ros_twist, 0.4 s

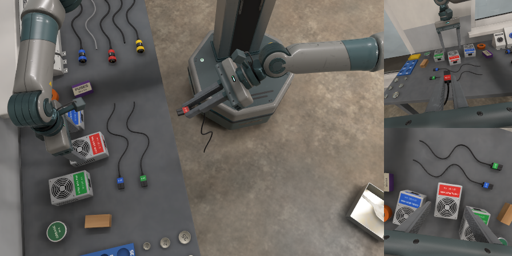R 488 -732 93, 0 4 -100, 99 11 0, 90. L 489 -399 172, 12 -87 -48, -99 -10 -7, 17. Camera 824 -468 956, -34 8 -94, 22 97 0

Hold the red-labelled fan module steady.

right_twist: {linear: {x: 0.000, y: 0.000, z: -0.100}, angular: {x: 0.00, y: 0.00, z: 0.02}}
right_gripper: {position: 0.090}
left_twist: {linear: {x: 0.000, y: 0.000, z: 0.000}, angular: {x: 0.00, y: 0.00, z: 0.00}}
left_gripper: {position: 0.000}
